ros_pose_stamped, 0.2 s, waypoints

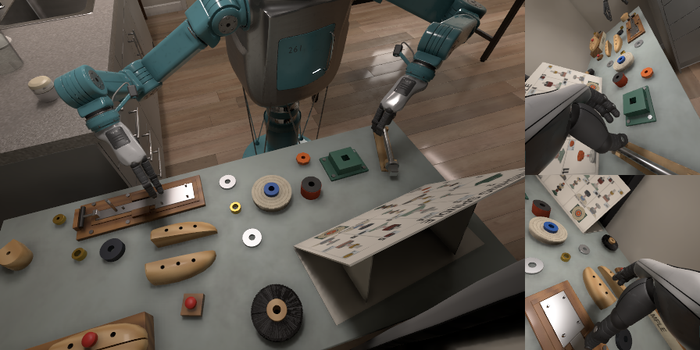R 380 -568 156, 0 1 -100, 98 19 0, 96, tips 15 -12 123, 21 106 124, 4 106 125. L 491 49 127, 0 0 -100, -33 94 0, 31, tips 15 -23 124, 24 -70 125, 6 -70 125. Base. Camera 865 -467 661, -56 22 -80, 43 90 -5
right_pose: {position: {x: 0.3803, y: -0.5678, z: 0.1561}, orientation: {x: -0.637, y: -0.771, z: -0.003, w: 0.000}}
right_gripper: {position: 0.0960}
right_thumb: {thumb_x: 0.0150, thumb_y: -0.0120, thumb_z: 0.1231}
right_index: {index_x: 0.0212, index_y: 0.1056, index_z: 0.1242}
right_middle: {middle_x: 0.0040, middle_y: 0.1063, middle_z: 0.1253}
left_pose: {position: {x: 0.4910, y: 0.0492, z: 0.1272}, orientation: {x: -0.168, y: 0.986, z: 0.000, w: 0.001}}
left_gripper: {position: 0.0315}
left_thumb: {thumb_x: 0.0151, thumb_y: -0.0234, thumb_z: 0.1243}
left_index: {index_x: 0.0236, index_y: -0.0699, index_z: 0.1253}
left_middle: {middle_x: 0.0061, middle_y: -0.0699, middle_z: 0.1249}
base: {forward: 0.0000, left: 0.0000, turn_left: 0.000}

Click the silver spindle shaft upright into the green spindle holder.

right_pose: {position: {x: 0.3804, y: -0.5679, z: 0.1560}, orientation: {x: -0.637, y: -0.771, z: -0.003, w: 0.000}}
left_pose: {position: {x: 0.4942, y: 0.0564, z: 0.1172}, orientation: {x: -0.086, y: 0.996, z: 0.000, w: 0.001}}
left_gripper: {position: 0.0317}
left_thumb: {thumb_x: 0.0146, thumb_y: -0.0233, thumb_z: 0.1240}
left_index: {index_x: 0.0237, index_y: -0.0701, index_z: 0.1254}
left_middle: {middle_x: 0.0061, middle_y: -0.0709, middle_z: 0.1251}
base: {forward: 0.0002, left: 0.0001, turn_left: 0.000}
